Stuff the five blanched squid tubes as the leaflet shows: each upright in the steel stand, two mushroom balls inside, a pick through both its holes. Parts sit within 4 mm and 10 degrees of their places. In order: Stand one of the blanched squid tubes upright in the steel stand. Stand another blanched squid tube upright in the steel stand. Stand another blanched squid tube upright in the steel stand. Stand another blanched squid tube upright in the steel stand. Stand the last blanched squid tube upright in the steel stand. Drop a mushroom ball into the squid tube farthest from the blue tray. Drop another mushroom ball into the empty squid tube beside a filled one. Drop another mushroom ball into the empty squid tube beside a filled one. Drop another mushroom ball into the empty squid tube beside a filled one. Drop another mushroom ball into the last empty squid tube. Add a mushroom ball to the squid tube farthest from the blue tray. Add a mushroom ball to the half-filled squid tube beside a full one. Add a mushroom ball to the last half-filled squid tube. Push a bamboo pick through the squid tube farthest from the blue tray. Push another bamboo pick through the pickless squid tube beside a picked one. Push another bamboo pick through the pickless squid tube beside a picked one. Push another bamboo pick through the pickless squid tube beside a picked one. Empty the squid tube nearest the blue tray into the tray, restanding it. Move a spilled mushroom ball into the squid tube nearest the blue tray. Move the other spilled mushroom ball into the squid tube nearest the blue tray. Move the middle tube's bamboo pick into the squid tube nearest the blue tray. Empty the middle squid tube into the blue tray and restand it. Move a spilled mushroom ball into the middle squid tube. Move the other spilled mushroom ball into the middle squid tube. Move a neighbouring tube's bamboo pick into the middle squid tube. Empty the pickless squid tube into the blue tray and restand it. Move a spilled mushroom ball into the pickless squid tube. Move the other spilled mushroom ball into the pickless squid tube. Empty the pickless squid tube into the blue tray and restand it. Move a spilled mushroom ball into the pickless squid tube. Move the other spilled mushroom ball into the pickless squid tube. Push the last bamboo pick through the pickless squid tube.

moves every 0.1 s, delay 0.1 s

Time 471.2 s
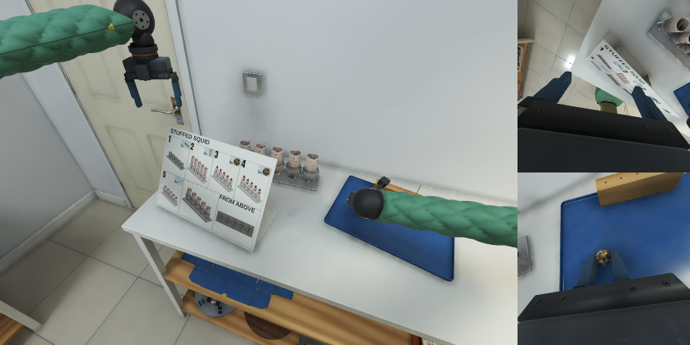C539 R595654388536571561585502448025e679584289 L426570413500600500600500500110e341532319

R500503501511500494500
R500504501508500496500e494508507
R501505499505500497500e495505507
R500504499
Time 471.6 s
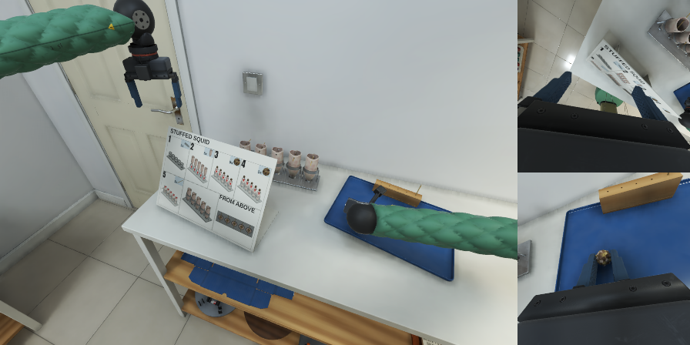C539 R596656389542556571585502448025e678587290 L426570413500600500600500500110e341532319

R499502499
R499501499
hold
hold
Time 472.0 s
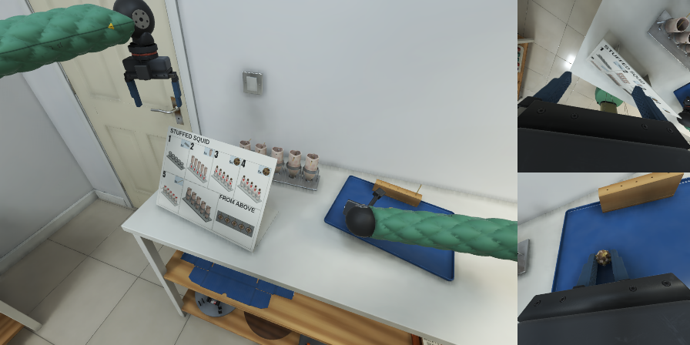C539 R596657389543555572585502448025e677588290 L426570413500600500600500500110e341532319

hold
hold
R500499499500500500515
hold
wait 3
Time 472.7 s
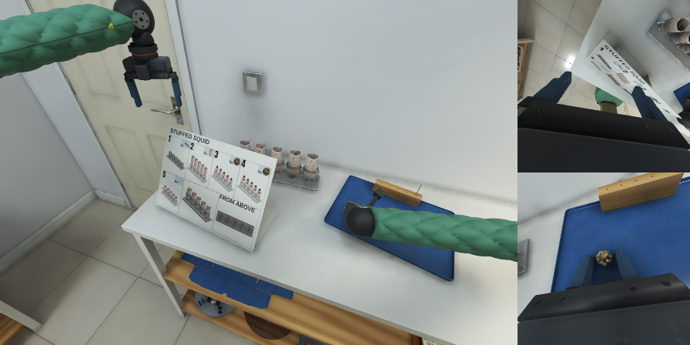C539 R596657389542555572585502448040e677588290 L426570413500600500600500500110e341532319

hold
R497494495
R492487487
R491482485497501502500
R495482490493503506500
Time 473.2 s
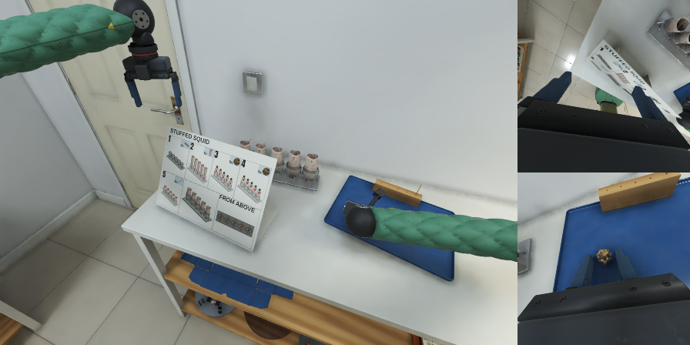C539 R594655387542555572585502448040e677587290 L426570412500600500600500500110e341532319

R499485496489504509500
R501490500487505510500
R501493501486505511500
R501494501486505512500
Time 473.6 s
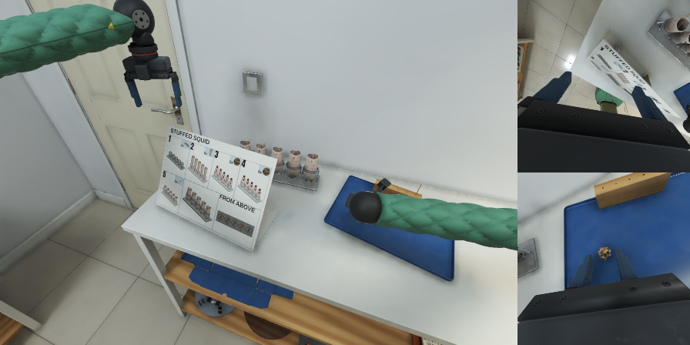C539 R593649385539569561582504443040e679584290 L426570413500600500600500500110e342532319

R501493501486506512503
R501492501486506512500
R500493500486505512500
R500493500486505512500
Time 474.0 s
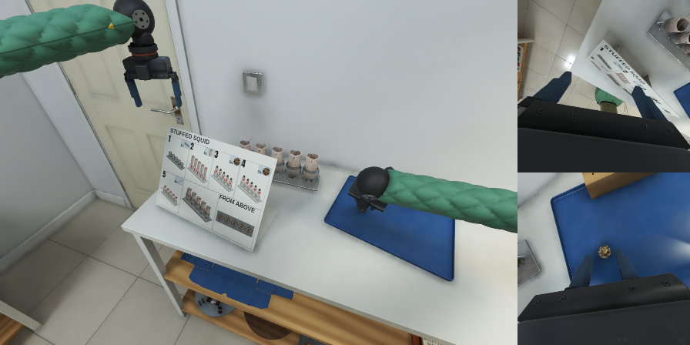C539 R594647385530586542577505436043e679580290 L426570412500600500600500500110e341532319

R500492501486505512500
R501492501486505512500
R500492500486505511500e495496510
R500492500486506511500
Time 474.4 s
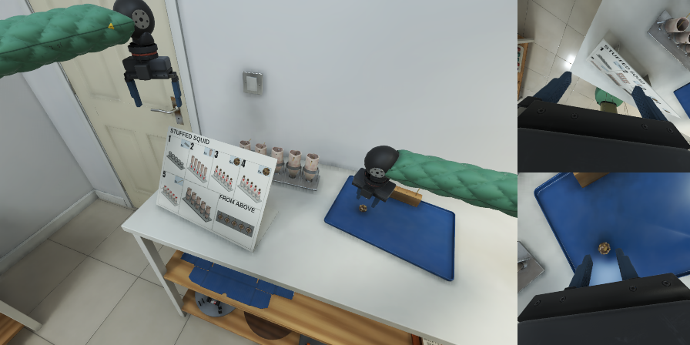C539 R594645386516596521571504429043e680578290 L426570412500600500600500500110e341532319

R500493502487505510500
R502499505490504508500
R503504505494502506500
R502508503497501503500
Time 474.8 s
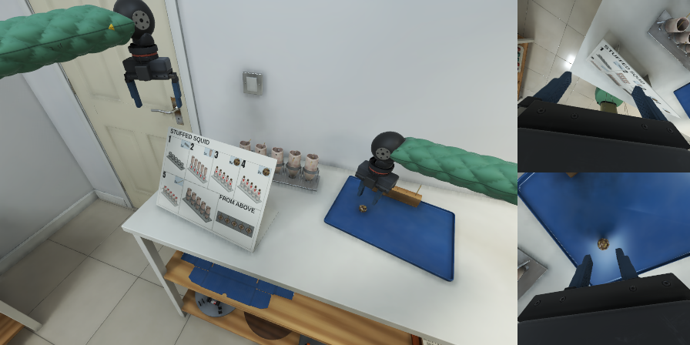C539 R594644387502600503565500424043e678578292 L426571412500600500600500500110e341532319

R501507500
hold
hold
R499499499
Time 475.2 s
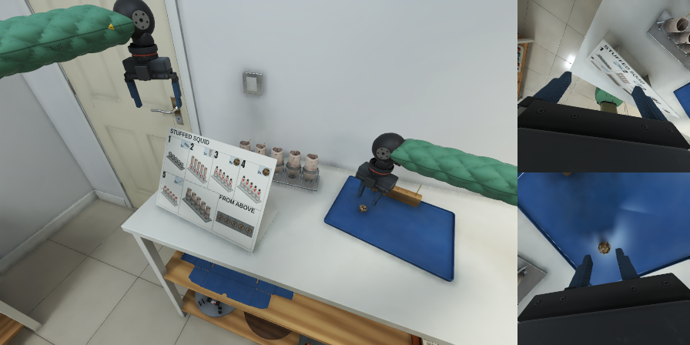C539 R595647388500600500564500424043e678579292 L426570412500600500600500500110e341532319

hold
hold
hold
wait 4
R499509498500500500497
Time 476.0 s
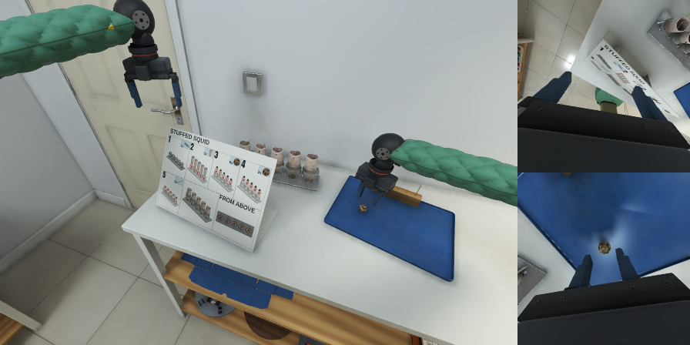C539 R595647388500600500564500424043e678579293 L426570412500600500600500500110e341532319

R499519497500500500496
R499523497
R499520498500500500497
R499513499
